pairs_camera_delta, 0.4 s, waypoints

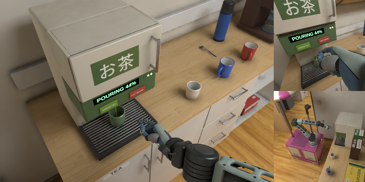R 9 148 691, -80 30 52, 11 -77 62, 0, tips 28 65 79, 24 92 102, 4 34 54, -8 31 50, -18 32 46. Camera 823, -1 -71 -71

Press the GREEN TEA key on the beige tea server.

done
